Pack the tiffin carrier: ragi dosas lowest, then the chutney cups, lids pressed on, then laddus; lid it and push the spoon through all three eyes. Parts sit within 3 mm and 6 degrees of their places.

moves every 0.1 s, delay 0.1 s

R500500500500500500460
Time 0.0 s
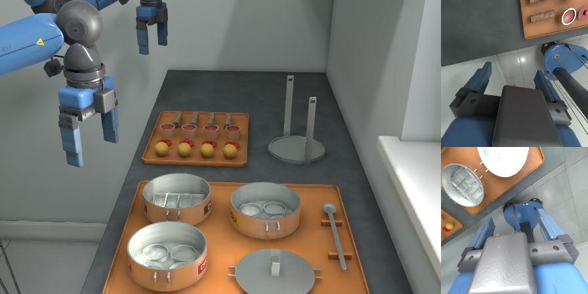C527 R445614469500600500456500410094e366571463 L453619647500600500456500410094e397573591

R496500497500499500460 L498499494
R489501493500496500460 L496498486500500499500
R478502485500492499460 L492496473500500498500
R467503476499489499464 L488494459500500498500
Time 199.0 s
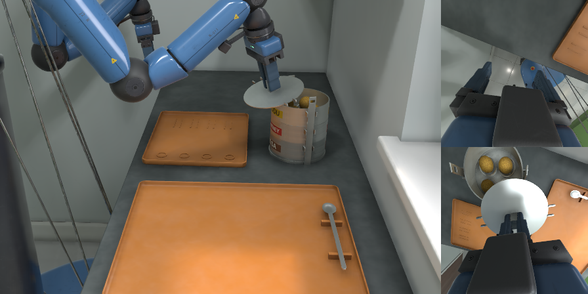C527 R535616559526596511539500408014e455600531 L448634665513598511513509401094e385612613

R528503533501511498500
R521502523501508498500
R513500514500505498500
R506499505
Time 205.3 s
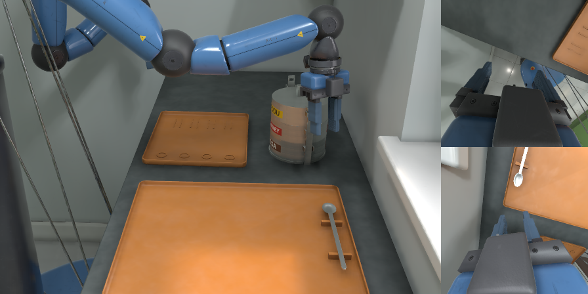C527 R560628517506599485407500463037e478583521 L448634665513599511513509401094e385612613

R502508470498518499500
R503508470498517500500
R502508471498517500500
R502507474498515499500
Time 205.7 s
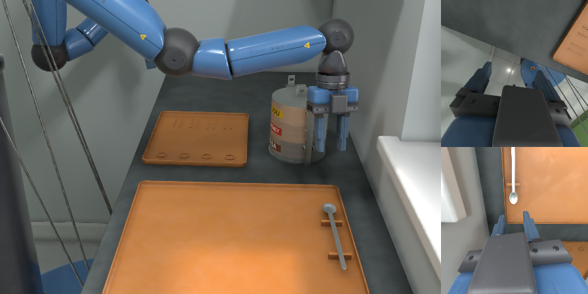C527 R561632504502598481401500490037e480581516 L448634665513599511513509401094e385612613

R501506481498511500500
R500503488499507500500
hold
R500500499
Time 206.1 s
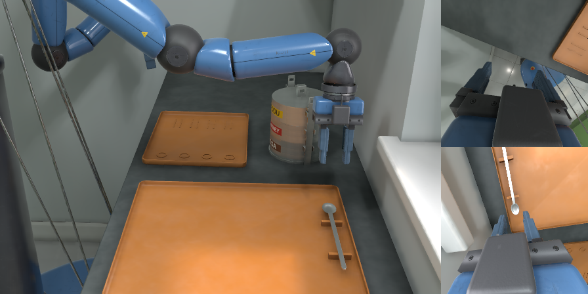C527 R561634496499598479400500505037e482579512 L448634665513599511513509401094e385612613

hold
hold
L500500500
R500504500e500505501 L500504500e500505500
R500512500e500513500 L500512500e500513500
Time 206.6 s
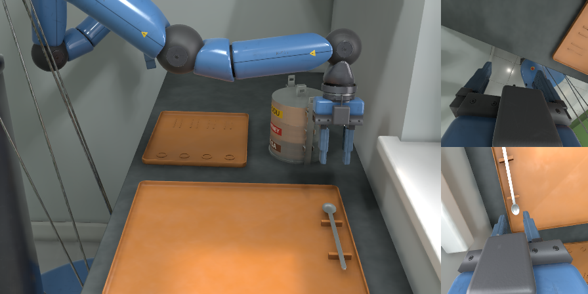C527 R561634496499598479400500505037e482579512 L448635665513598511513509401094e385612613

R499520500e500519500 L500520500e499519499
R500525500e500520500 L500525500e498520498
R500525500e500520500 L500525500e498520498
R500520500e500520501 L499521500e499520499
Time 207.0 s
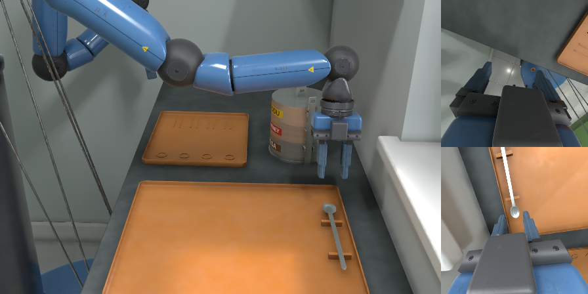C527 R561644496499598479400500505037e482586512 L448644665513599511513509401094e384619612

R500518500e500520501 L499519500e500520500
R500517500e500520500 L500517500e501520501
R500512500e500519500 L500512500e503520503
R500505500
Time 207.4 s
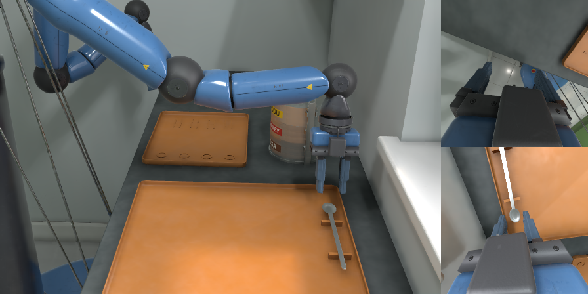C527 R561652496499598479400500505037e482595512 L448653665513598511513509401094e384628612

hold
hold
hold
hold
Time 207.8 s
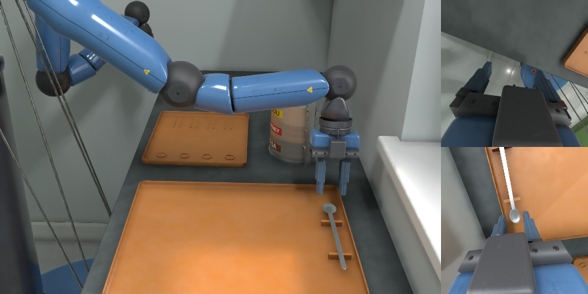C527 R561652496499598479400500505037e482597512 L448653665513598511513509401094e385631613

hold
hold
hold
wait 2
R500507502
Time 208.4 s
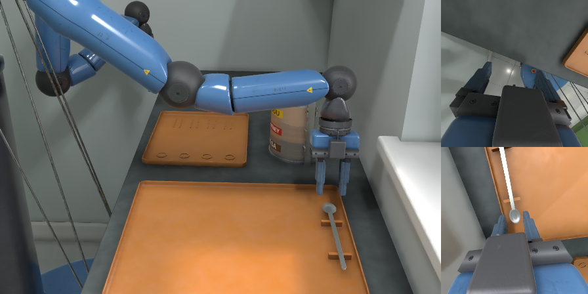C527 R561653496499598479400500505037e482597512 L448653665513599511513509401094e385631613

R501515503
R502523502
R502527502
R500523501
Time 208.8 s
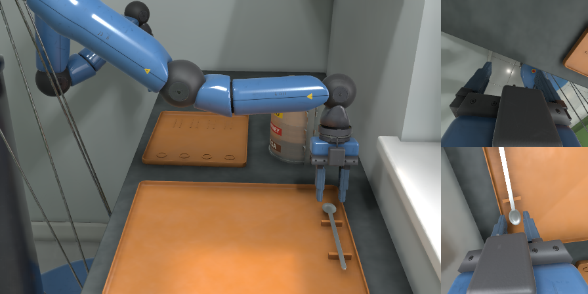C527 R562659497499598479400500505037e483596512 L448653665513599511513509401094e385631613

R500514500
R500506500
hold
hold
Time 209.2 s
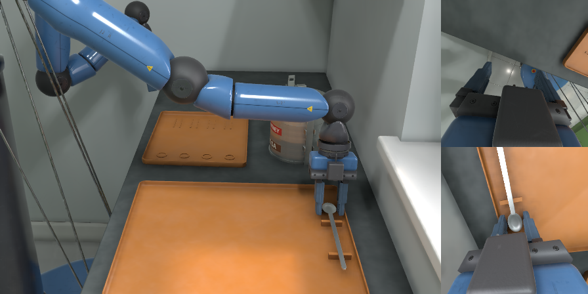C527 R562666497499598479400500505037e484595513 L448653665513599511513509401094e385631613

R500500500500500500463
hold
R500499500
hold
hold
